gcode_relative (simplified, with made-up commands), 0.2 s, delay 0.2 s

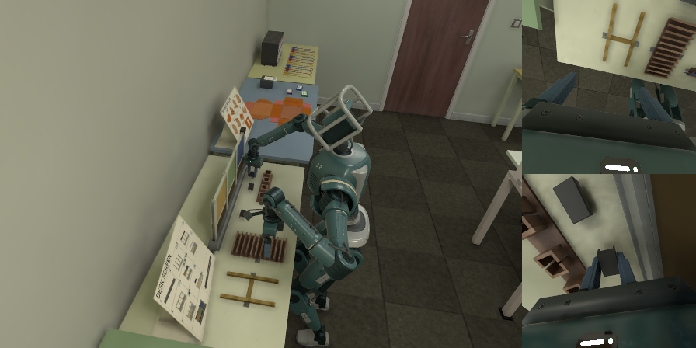R 478 -417 36, 0 0 -100, 99 -16 0, 28. L 269 420 353, 0 0 -100, 0 -100 0, 110. Base. Camera 192 1373 1342, 11 -81 -58, -98 -17 5

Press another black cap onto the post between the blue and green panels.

T1 G91 G1 X-0.9 Y0.2 Z47.6 A0.0 B0.0 C0.0 S0.1
